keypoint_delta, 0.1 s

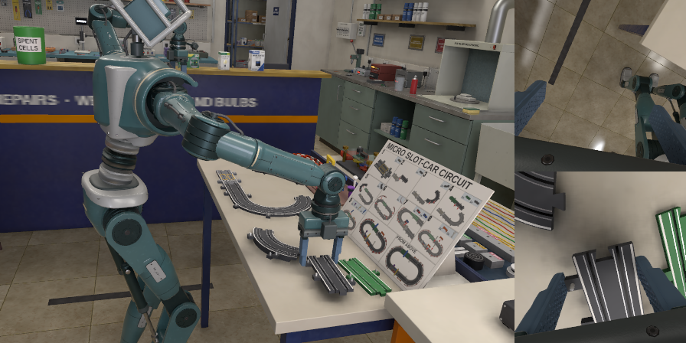R 186 547 962, 0 100 0, 98 0 22, 72. L -319 261 1908, 0 100 0, 50 0 -86, 110. Base. Camera 581, 2 33 95, 100 -6 0

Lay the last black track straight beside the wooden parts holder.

R500487529509500512491500483 L500500500 B500500500
